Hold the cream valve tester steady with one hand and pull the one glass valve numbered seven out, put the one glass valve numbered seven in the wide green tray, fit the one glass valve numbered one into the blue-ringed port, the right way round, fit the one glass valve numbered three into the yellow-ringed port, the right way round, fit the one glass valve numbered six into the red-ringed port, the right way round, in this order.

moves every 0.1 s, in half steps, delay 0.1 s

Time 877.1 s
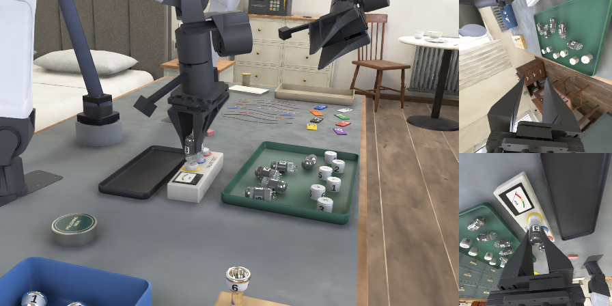C520 R487569442513596524408503540021 L546533482479547414554579530038

R433570483490504537500
R426576483489504542500
R421580479490502544500
R414584479489500546500
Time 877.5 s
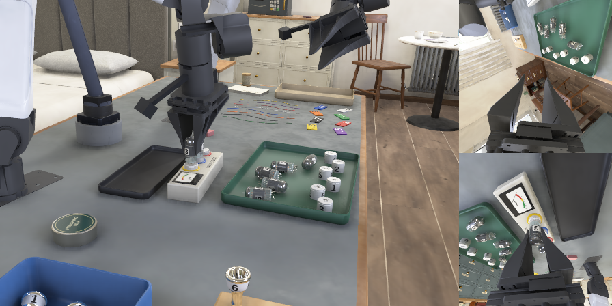C520 R487570442512596524408502539021 L546533482479547414554579530038

R410588478487502549500
R405592476488502551500
R400594475487502553500
R403588476
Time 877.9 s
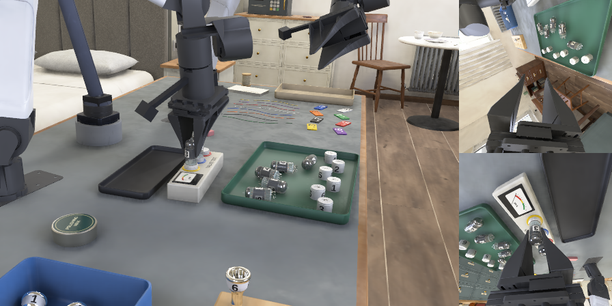C520 R486571442511597524408501539021 L546533482479547414554579530038

R411580476489502546500
R435560482491502535500
R461538490495500521500
R484514495497500510500
R504490499501502496500
R508486499502502493500
R508486504
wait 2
R504492501501500497500
R500498500500500500510
hold
R502498499
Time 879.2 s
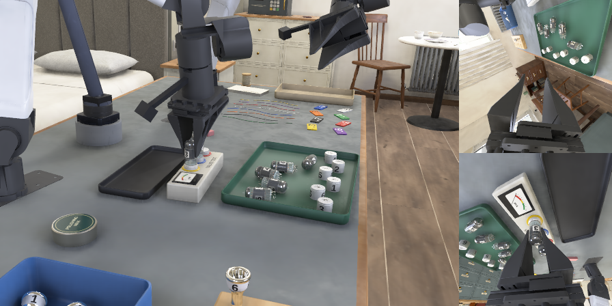C520 R487570442513596524408503539027 L546533482479547414554579530038

hold
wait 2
R503482501
R503462501501500497500
R504432501501502496500
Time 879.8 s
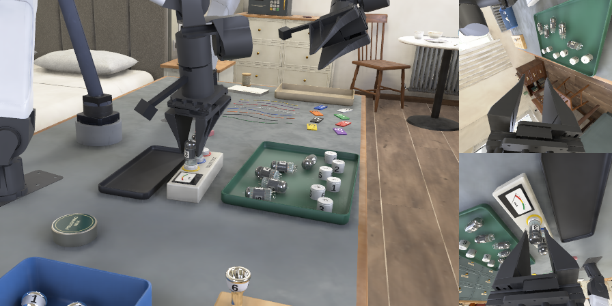C520 R487569442513596523408503539031 L546533482479547414554579530038

R505410502501504496500
R517404507499514496500
R527412512495526498507
R543448519494540494500
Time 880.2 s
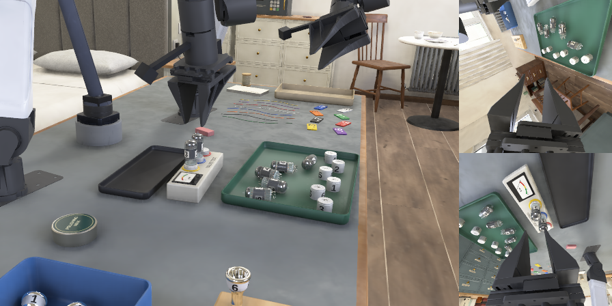C520 R489556442515596523409504542031 L546533482479547414554579530038

R553492524495550493500
R556522527497556492500
R558530527500554487500
R555534525501554485500
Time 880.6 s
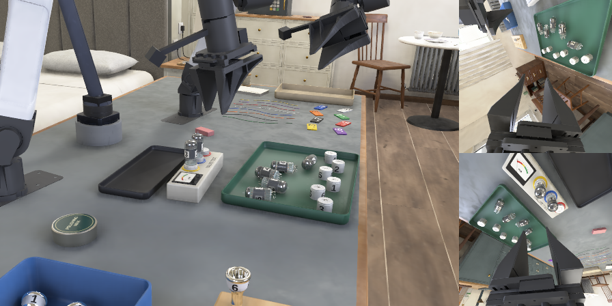C520 R498551446525596514427509568038 L546533482479547414554579530038

R553542526503554484500
R551550525504554486500
R548552523506552487500
R548550522509552484500
